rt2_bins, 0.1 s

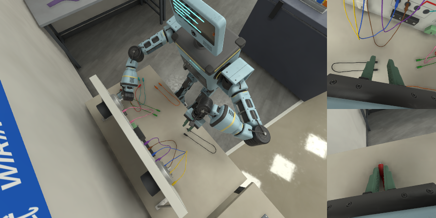R 580 -312 15, 2 -75 -66, -100 -3 0, 12. L 409 295 255, 43 3 -90, 8 -100 0, 30. Base. Camera 657 403 1133, -22 -30 -93, -80 60 -1

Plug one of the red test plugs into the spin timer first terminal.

0 128 128 128 128 128 128 255 128 128 128 128 128 128 186 128 128 128
